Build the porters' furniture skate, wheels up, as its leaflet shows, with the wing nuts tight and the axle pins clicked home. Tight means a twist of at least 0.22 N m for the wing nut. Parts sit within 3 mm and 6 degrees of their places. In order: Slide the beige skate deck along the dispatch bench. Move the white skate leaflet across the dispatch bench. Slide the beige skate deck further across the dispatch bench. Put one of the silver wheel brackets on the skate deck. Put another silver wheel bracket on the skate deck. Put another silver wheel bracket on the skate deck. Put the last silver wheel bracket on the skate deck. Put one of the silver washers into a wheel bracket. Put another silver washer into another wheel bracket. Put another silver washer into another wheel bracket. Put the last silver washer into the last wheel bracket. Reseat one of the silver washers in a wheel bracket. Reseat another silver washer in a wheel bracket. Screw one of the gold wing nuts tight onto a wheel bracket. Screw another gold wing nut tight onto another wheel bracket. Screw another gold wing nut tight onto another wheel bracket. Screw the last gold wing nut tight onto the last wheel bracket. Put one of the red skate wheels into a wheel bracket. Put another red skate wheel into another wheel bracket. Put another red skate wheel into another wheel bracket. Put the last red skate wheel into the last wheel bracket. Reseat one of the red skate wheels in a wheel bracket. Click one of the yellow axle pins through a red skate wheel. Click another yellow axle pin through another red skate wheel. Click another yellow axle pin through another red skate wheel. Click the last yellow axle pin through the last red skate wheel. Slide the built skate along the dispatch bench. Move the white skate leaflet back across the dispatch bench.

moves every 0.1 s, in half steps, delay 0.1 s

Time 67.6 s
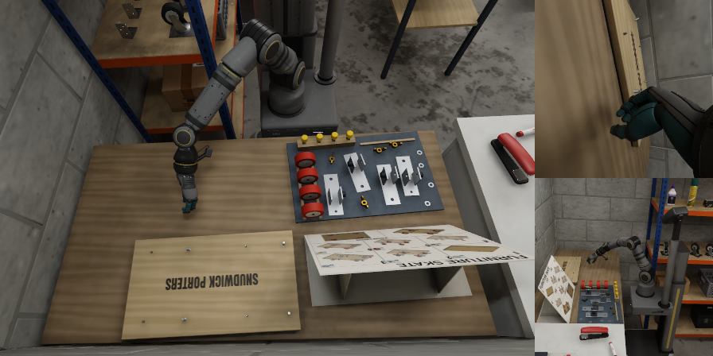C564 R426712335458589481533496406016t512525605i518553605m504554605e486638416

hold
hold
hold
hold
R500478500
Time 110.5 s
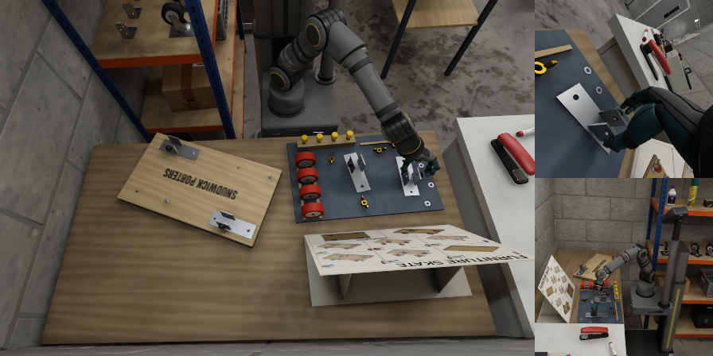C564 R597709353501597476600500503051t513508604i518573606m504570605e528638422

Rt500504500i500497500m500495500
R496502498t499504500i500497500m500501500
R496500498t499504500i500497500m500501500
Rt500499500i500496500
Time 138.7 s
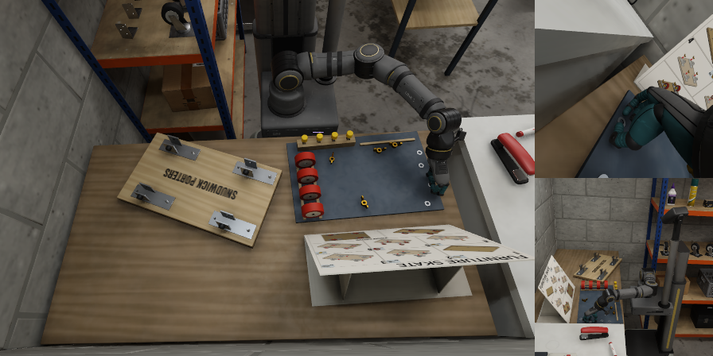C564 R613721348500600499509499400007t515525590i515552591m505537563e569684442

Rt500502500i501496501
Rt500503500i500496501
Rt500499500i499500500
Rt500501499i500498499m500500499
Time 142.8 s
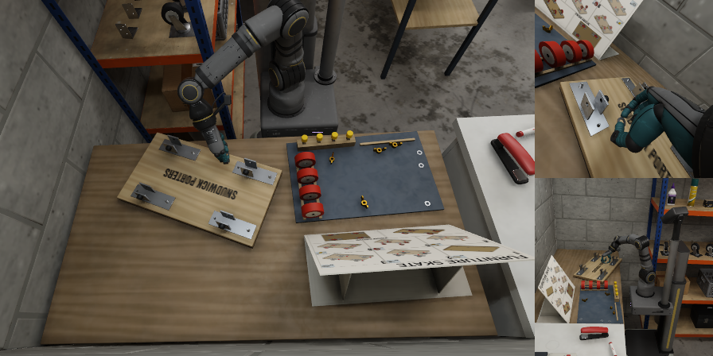C564 R456698366522597504516500401005t514526591i515549591m505537556e503631427

R348520558502498492500
R352540558
R385568551501500494500
R425584535e424556456
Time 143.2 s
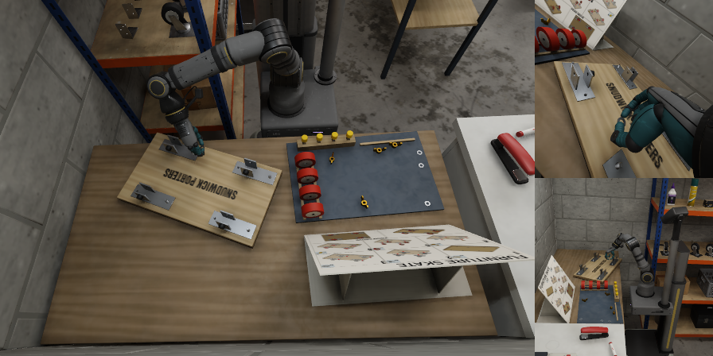C564 R436699373525597505518500402005t514526591i515549591m505537556e491639412

R462570521i501496499
hold
hold
hold
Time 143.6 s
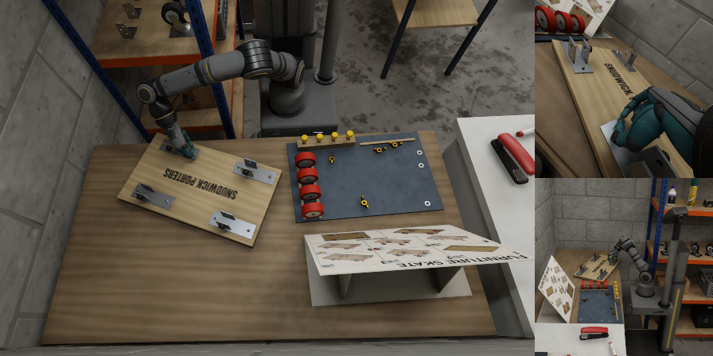C564 R426710378527596505517500402005t514526591i516548592m505537556e481646407

hold
hold
R500500500
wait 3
R499504497
R498506499
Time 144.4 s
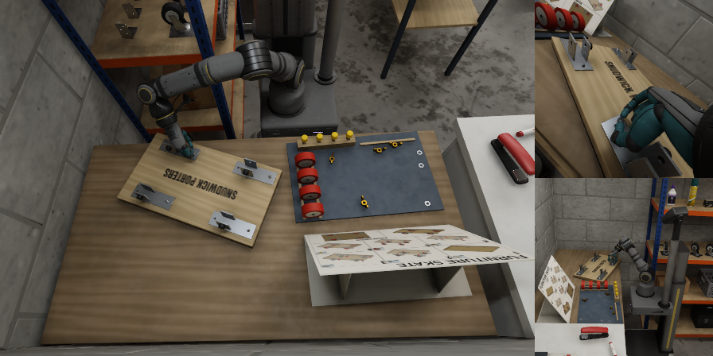C564 R426711378527596505517500401005t514525591i516548592m505537556e481646406

R496508498
R498508499498500499500
R501506498
R503504499
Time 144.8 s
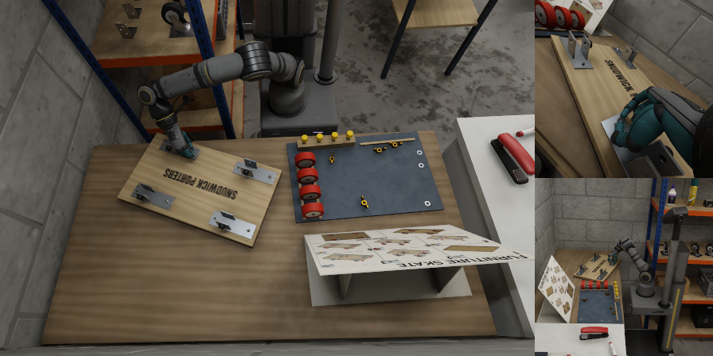C564 R426712378527596504517500401005t514525591i516548592m505537556e481647406

R504504500500500500500
R506504501
R504504500
R502504501
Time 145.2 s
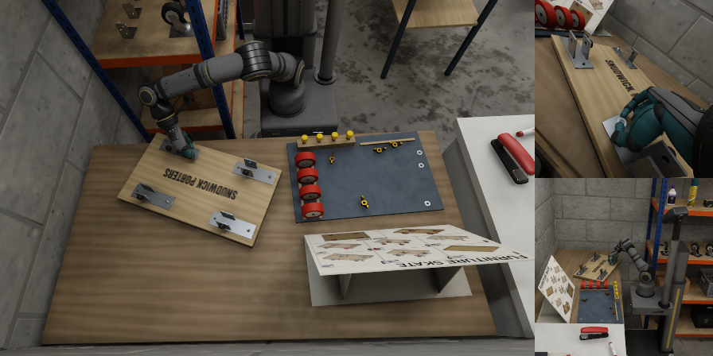C564 R426713378527596504517500401005t514526591i516548592m505537556e481647406

R498506499
R498508499
R498512499
R498514499
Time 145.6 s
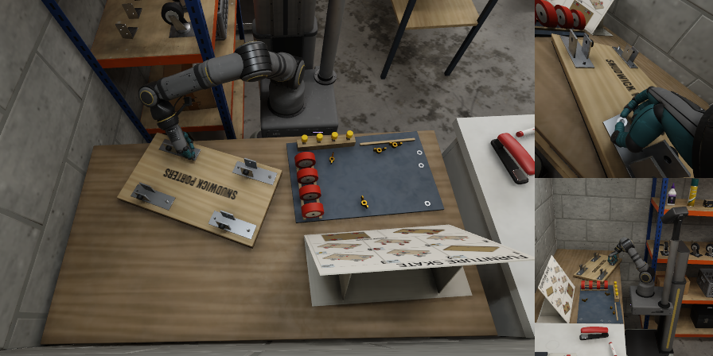C564 R426713378527596504517500402004t514526591i516548591m505537556e481647406

R498514499
Rt501503499i500497498
hold
R500502500
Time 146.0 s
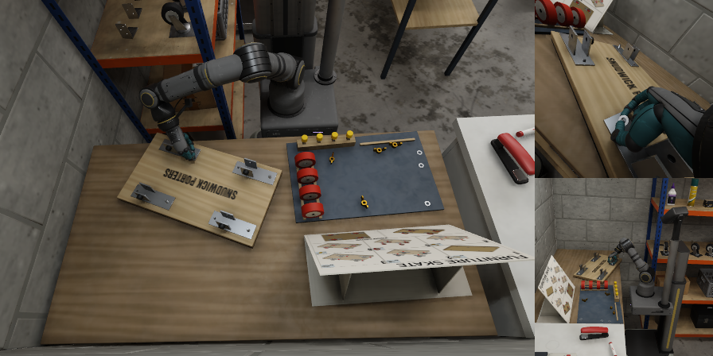C564 R426715378527596504517500401001t515528590i516546590m505537556e480648406

Rt500502500i500499500
Rt500501500m500500501
hold
Rm500500501
R500500500500498500500t500499500i500500499m500500499
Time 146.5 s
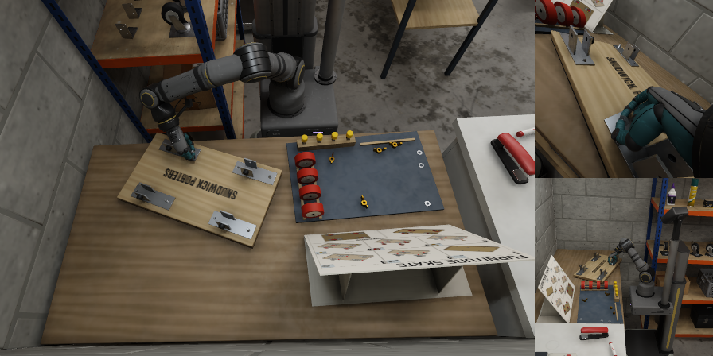C564 R426715378527596504517500401000t515529590i516546591m505537556e480648406

Rt500498500i500501500m500500499
R500500500500500500500t500497500i500502500
Rt500496500i500503500
R500496500t500494501i499508500m500500501
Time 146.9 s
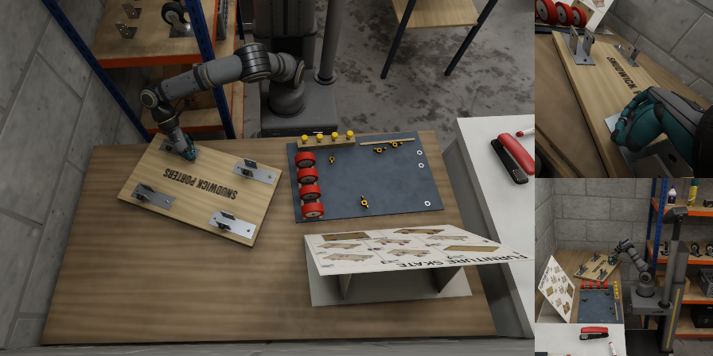C564 R426715378527596505518500402003t515526590i516548590m506537556e480648406

R501474498t499494501i498510501m500500504
R505448494m500500505
R523412483499500502500m500500504
R548392469499498502500m500500503e558456532
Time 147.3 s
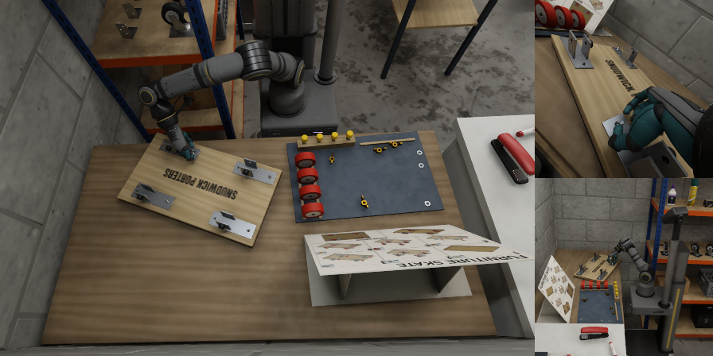C564 R426711378527596504517500401014t514520591i514557591m506536560e481647406

R586402452500498504500i500501500e583446544
R619428440500496504500e597442555
R643460433499496506500e599442574
R654480429497496505500
